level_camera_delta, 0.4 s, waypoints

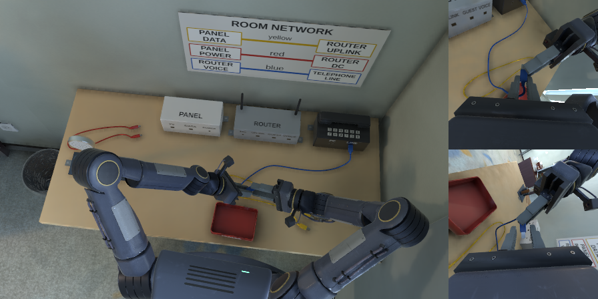R 87 1310 407, -90 29 33, -18 -93 32, 29. L 56 1312 403, 70 71 7, 46 -37 -81, 14. Base. Camera 1471, -1 92 39, 100 1 0

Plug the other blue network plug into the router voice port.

R555474451500500500500 L504501506501496502486 B500500500
